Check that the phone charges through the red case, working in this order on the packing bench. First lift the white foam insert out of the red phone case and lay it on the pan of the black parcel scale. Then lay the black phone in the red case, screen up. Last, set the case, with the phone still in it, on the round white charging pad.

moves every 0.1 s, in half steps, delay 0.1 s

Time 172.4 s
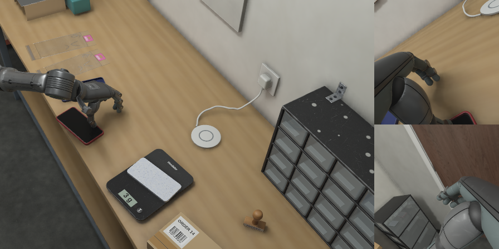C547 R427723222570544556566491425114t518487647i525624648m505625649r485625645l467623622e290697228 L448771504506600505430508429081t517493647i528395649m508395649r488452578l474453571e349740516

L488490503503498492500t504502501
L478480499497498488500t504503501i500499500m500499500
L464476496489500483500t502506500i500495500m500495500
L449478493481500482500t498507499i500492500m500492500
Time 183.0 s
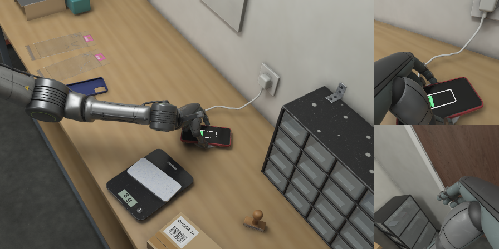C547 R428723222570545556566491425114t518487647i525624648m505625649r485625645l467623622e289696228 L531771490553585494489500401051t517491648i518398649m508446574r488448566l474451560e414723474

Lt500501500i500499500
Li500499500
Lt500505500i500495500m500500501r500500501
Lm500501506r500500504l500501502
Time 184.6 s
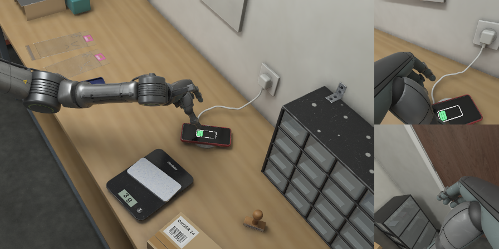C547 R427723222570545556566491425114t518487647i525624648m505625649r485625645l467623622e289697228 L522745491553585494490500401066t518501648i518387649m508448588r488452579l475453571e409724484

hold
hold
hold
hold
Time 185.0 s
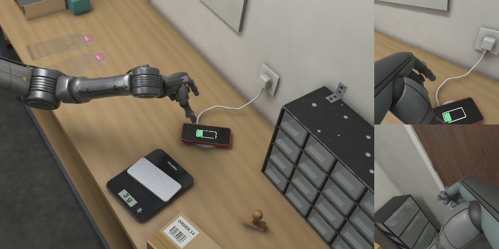C547 R428723222570545556566491425114t518487647i525624648m505625649r485625645l467623622e289697228 L519740491553585494489500401066t518501648i518387649m508448588r488452579l475453571e408724486

hold
hold
hold
hold
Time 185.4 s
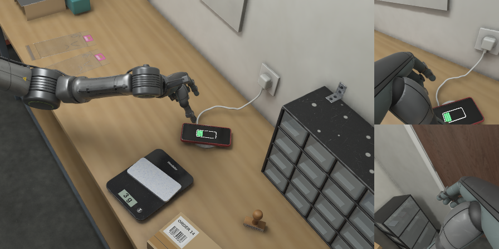C547 R428723222570545556566491425114t518487647i525624648m505625649r485625645l467623622e289697228 L519740491553585494489500401066t518501648i518387649m508448588r488452579l475453571e408724486

hold
hold
hold
hold
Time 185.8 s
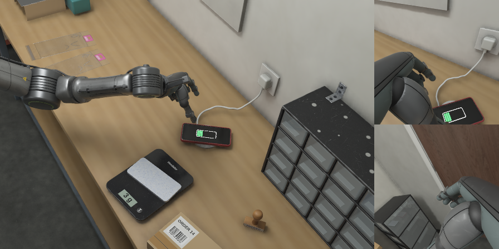C547 R428723222570545556566491425114t518487647i525624648m505625649r485625645l467623622e289697228 L519740491553585494489500401066t518501648i518387649m508448588r488452579l475453571e408724486

hold
hold
hold
hold
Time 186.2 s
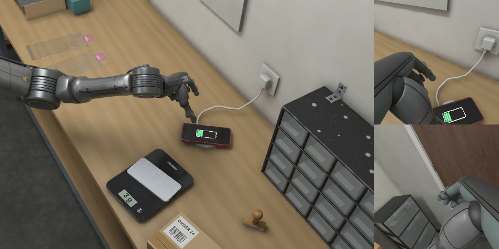C547 R428723222570545556566491425114t518487647i525624648m505625649r485625645l467623622e289697228 L519740491553585494489500401066t518501648i518387649m508448588r488452579l475453571e408724486

done
